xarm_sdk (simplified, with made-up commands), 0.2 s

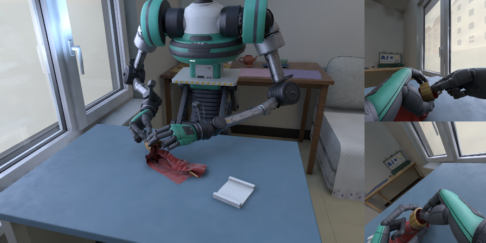R 441 -98 76, 61 68 -41, 72 -69 -8, 0, tips 15 41 126, 17 53 126, 6 44 74, -10 40 66, -21 39 60. L 450 -71 67, 25 -82 -52, -79 14 -60, 46, tips 15 -16 124, 23 -77 125, 6 -77 125, -11 -43 56, -22 -42 51. Base. Camera 1180 264 478, -88 -29 -39, -30 95 -3
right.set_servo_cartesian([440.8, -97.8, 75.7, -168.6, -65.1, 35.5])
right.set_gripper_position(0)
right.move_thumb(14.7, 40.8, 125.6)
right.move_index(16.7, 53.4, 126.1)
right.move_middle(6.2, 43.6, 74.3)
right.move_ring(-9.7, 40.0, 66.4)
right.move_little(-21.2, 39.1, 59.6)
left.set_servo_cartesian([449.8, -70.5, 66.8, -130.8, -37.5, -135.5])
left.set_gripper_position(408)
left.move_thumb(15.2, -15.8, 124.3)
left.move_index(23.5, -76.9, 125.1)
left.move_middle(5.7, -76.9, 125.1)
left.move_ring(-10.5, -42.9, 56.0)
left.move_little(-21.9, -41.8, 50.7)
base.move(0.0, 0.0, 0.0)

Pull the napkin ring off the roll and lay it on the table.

right.set_servo_cartesian([440.8, -98.8, 76.0, -168.6, -65.1, 35.5])
right.move_thumb(15.6, 50.7, 121.6)
right.move_index(18.2, 42.4, 122.6)
right.move_middle(6.2, 43.7, 72.3)
right.move_ring(-9.7, 40.0, 64.4)
right.move_little(-21.5, 39.2, 59.3)
left.set_servo_cartesian([449.9, -70.5, 66.8, -130.8, -37.5, -135.5])
left.set_gripper_position(279)
left.move_thumb(16.2, -33.2, 121.1)
left.move_index(22.9, -68.9, 124.1)
left.move_middle(6.4, -68.1, 123.3)
left.move_ring(-9.9, -42.3, 55.7)
left.move_little(-21.1, -41.0, 51.3)
base.move(0.1, -0.1, 0.0)
